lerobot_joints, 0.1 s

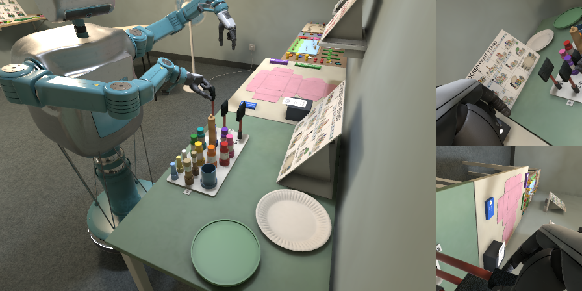R joints 93 -15 -94 92 23 -65 11, 452 253 959, 81 4 -59, -5 100 0, 11, tips 15 28 124, 16 62 125, 7 45 62. L joints 79 96 -38 100 107 -83 -14, 418 485 1103, 0 0 -100, -92 39 0, 45, tips 15 -6 125, 16 -88 126, 6 -43 74. Torso joints 236. Base. Camera 913 -585 1419, -36 71 -61, 89 45 -1
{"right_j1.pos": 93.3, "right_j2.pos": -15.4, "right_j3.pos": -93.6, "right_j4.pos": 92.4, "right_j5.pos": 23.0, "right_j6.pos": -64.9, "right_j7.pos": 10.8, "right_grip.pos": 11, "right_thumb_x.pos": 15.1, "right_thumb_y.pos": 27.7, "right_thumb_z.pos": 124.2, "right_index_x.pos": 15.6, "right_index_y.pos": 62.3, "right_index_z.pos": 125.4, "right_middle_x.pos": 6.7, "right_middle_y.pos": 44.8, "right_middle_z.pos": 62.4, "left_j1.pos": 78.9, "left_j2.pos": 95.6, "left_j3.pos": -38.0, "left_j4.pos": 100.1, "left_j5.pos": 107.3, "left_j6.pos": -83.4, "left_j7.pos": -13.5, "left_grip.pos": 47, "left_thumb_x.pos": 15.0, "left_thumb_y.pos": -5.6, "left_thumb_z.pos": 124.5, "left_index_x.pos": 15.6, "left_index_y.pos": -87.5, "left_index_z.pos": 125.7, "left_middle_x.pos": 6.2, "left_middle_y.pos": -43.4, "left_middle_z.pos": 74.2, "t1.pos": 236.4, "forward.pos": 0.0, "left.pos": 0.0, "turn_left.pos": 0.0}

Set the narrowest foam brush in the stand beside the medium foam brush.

{"right_j1.pos": 92.1, "right_j2.pos": -15.3, "right_j3.pos": -93.5, "right_j4.pos": 92.2, "right_j5.pos": 22.1, "right_j6.pos": -64.8, "right_j7.pos": 10.3, "right_grip.pos": 0, "right_thumb_x.pos": 16.4, "right_thumb_y.pos": 44.3, "right_thumb_z.pos": 119.4, "right_index_x.pos": 18.2, "right_index_y.pos": 45.7, "right_index_z.pos": 119.7, "right_middle_x.pos": 6.7, "right_middle_y.pos": 44.8, "right_middle_z.pos": 62.3, "left_j1.pos": 78.9, "left_j2.pos": 95.7, "left_j3.pos": -38.1, "left_j4.pos": 100.1, "left_j5.pos": 107.3, "left_j6.pos": -83.3, "left_j7.pos": -13.6, "left_grip.pos": 46, "left_thumb_x.pos": 15.1, "left_thumb_y.pos": -4.8, "left_thumb_z.pos": 124.5, "left_index_x.pos": 15.6, "left_index_y.pos": -86.8, "left_index_z.pos": 125.7, "left_middle_x.pos": 6.2, "left_middle_y.pos": -43.5, "left_middle_z.pos": 73.7, "t1.pos": 236.8, "forward.pos": 0.1, "left.pos": -0.1, "turn_left.pos": 0.0}
